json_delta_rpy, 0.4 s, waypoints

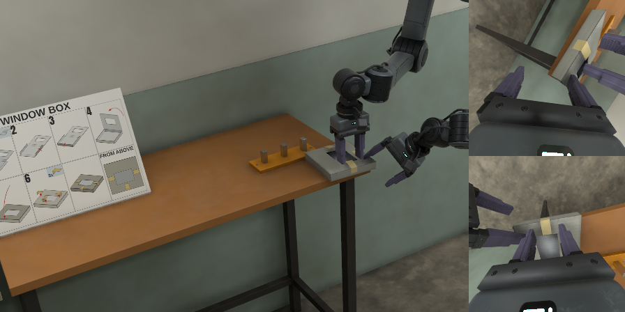R 430 -141 851, 0 0 -100, 99 -13 0, 46. L 352 -112 798, 35 -67 -66, 31 -58 75, 87. Base. Camera 1454 1162 1709, -41 -79 -45, -86 50 -9

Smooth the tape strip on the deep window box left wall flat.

{"right": {"position": {"x": 1.8, "y": 6.0, "z": 2.9}, "rotation": {"roll": -2.4, "pitch": 1.0, "yaw": 22.4}}, "left": {"position": {"x": -1.7, "y": 1.6, "z": -4.0}, "rotation": {"roll": 1.1, "pitch": 0.4, "yaw": -0.4}, "grip": 0.91}, "base": {"forward": -0.5, "left": 0.0, "turn_left": 0.0}}
